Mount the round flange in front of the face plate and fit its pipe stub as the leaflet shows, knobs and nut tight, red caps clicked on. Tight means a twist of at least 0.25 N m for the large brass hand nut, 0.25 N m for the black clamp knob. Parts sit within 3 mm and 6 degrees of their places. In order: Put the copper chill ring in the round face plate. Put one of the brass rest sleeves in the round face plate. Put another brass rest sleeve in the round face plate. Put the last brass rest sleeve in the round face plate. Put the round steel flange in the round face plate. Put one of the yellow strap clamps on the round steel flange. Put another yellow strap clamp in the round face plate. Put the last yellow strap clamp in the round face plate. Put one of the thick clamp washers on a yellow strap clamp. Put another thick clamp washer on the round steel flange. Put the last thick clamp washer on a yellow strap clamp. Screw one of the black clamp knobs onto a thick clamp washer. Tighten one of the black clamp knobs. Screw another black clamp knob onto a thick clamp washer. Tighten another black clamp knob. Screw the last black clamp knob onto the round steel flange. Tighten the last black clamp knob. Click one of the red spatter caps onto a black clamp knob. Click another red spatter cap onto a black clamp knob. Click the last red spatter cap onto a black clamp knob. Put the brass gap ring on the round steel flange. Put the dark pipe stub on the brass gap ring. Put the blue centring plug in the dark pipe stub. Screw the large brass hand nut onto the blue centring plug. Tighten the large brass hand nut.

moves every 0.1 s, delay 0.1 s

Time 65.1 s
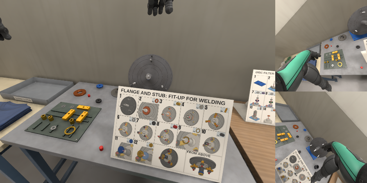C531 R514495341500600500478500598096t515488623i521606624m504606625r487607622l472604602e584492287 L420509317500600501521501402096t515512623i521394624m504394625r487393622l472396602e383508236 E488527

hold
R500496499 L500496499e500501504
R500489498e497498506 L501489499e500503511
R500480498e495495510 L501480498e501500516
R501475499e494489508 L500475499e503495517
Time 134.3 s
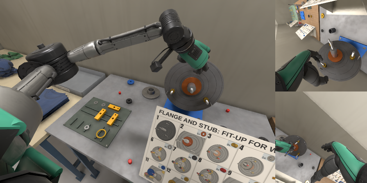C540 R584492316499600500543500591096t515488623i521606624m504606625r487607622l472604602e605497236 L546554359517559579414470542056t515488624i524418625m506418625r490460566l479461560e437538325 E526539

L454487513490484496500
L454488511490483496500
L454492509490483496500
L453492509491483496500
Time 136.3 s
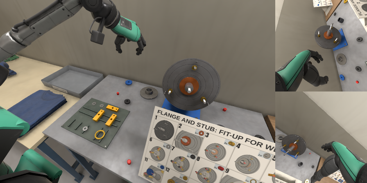C540 R584493317500600500543500591096t515488623i521606624m504606625r487607622l472604602e606497236 L491545367488583554401493489056t515488624i524418625m506418625r490460566l479461560e403535309 E526539

B493505449
B492507440
B492508432
B491508425
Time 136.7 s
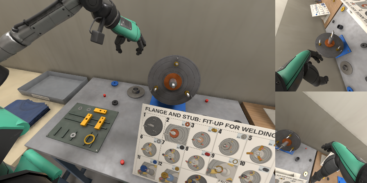C540 R584493317500600500543500590096t515488623i521606624m504606625r487607622l472604602e606497237 L491545367488583555401493489056t515488624i524418625m506418625r490460566l479461560e403535309 E526539

B491508421
B490509420
B490509420
B491509422
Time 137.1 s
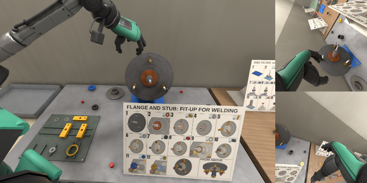C540 R584493317499600500543500590096t515488623i521606624m504606625r487607622l472604602e606497236 L491545367488583554401493489056t515488624i524418625m506418625r490460566l479461560e403535309 E526539

B491509426
B491508432
B493506439
B494505449
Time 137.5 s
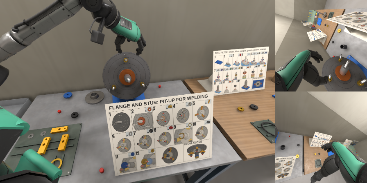C540 R584492317500600500543500591096t515488623i521606624m504606625r487607622l472604602e606497237 L491545367488583555401493489056t515488624i524418625m506418625r490460566l479461560e404535309 E526539

B495504460
B496503471
B498502483
hold
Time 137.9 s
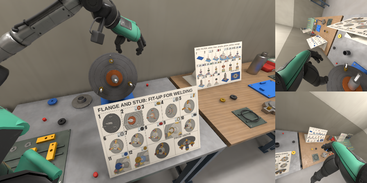C540 R584493317499600500543500591096t515488623i521606624m504606625r487607622l472604602e606498237 L491545367488583555401493489056t515488624i524418625m506418625r490460566l479461560e403535309 E526539

hold
hold
hold
hold
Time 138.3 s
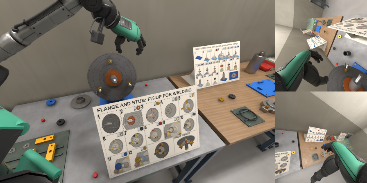C540 R584493317500600500543500591096t515488623i521606624m504606625r487607622l472604602e606497236 L491545367488583554401493489056t515488624i524418625m506418625r490460566l479461560e403535309 E526539

hold
hold
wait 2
L493500499498495498500
L485501498495491497500
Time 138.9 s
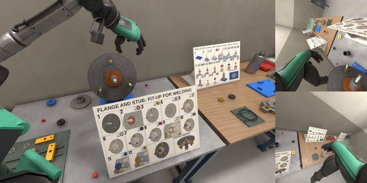C540 R584493317500600500543500591096t515488623i521606624m504606625r487607622l472604602e606497236 L491545367488583554401494488056t515488624i524418625m506418625r490460566l479461560e403535308 E526539

L471506496493487495500
L459511494492485494500
L450515493491484494500
L447517493491484494500
